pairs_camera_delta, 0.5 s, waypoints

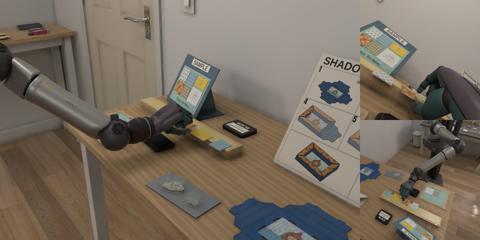R 16 17 1124, 64 38 67, 51 -86 0, 11, tips 15 29 125, 15 65 126, 7 44 74, -10 40 66, -21 39 60. Base. Camera 533, -2 -90 -43

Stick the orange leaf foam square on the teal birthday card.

position x=+0 y=+0 z=+0 rotation rx=-1.3 ry=-0.5 rz=-1.4 grip=-8 thumb thumb_x=+0 thumb_y=+5 thumb_z=+0 index index_x=+1 index_y=-7 index_z=+0 middle middle_x=+0 middle_y=+0 middle_z=+0 ring ring_x=+0 ring_y=+0 ring_z=+0 little little_x=+0 little_y=+0 little_z=+0 | base forward=+0 left=+0 turn_left=+0.0
